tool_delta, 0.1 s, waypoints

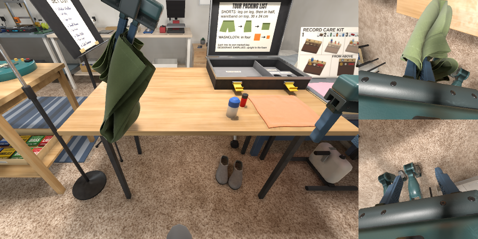R 320 222 224, -1 100 0, 98 1 -18, 68. L -137 96 401, -47 88 0, 88 47 0, 8. Base. Head 0 38. Camera 1188, 0 62 79, 100 0 0

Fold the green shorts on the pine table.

R499500499500500501500 L500500499500500500496 B499499500 E505498
